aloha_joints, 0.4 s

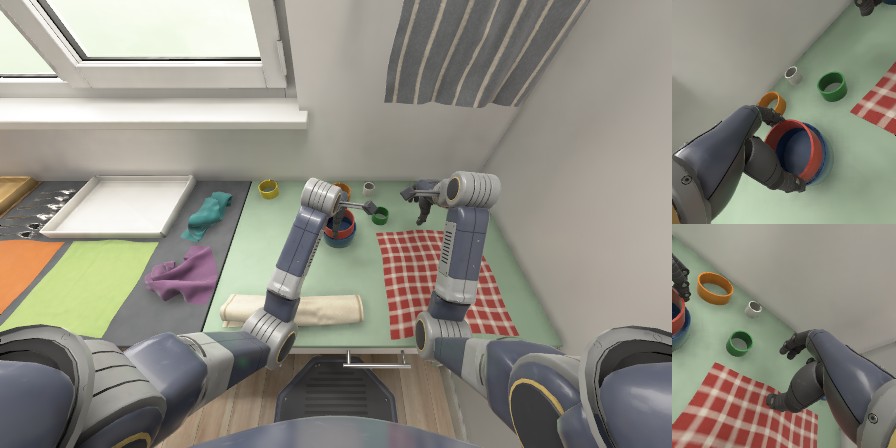R joints 4 27 3 106 3 -93 -6, 530 -231 932, 7 0 -100, 100 0 7, 65, tips 14 7 124, 24 87 126, 6 87 126, -10 40 66, -22 39 60. L joints -31 32 5 89 -11 -85 12, 533 -8 881, -1 0 -100, -98 21 1, 91, tips 15 5 124, 24 -101 125, 6 -101 125, -10 -43 56, -22 -42 51. Torso joints 566. Base. Head 0 53. Camera 108 -1 1419, 60 0 -80, 0 -100 0
[-0.545, 0.551, 0.087, 1.556, -0.194, -1.477, 0.203, 0.95, 0.015, 0.005, 0.124, 0.024, -0.101, 0.125, 0.006, -0.101, 0.125, -0.010, -0.043, 0.056, -0.022, -0.042, 0.051, 0.071, 0.476, 0.048, 1.858, 0.059, -1.624, -0.102, 0.68, 0.014, 0.007, 0.124, 0.024, 0.087, 0.126, 0.006, 0.087, 0.126, -0.010, 0.040, 0.066, -0.022, 0.039, 0.060, 0.566, 0.000, 0.000, 0.000, 0.002, 0.919]

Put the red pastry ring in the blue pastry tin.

[-0.544, 0.532, 0.087, 1.542, -0.192, -1.444, 0.210, 0.79, 0.016, -0.016, 0.125, 0.023, -0.088, 0.127, 0.006, -0.093, 0.126, -0.011, -0.043, 0.056, -0.021, -0.041, 0.051, 0.071, 0.476, 0.048, 1.858, 0.059, -1.624, -0.102, 0.68, 0.015, 0.007, 0.124, 0.024, 0.087, 0.126, 0.006, 0.088, 0.126, -0.010, 0.040, 0.066, -0.021, 0.039, 0.060, 0.566, 0.000, 0.000, 0.000, 0.003, 0.918]
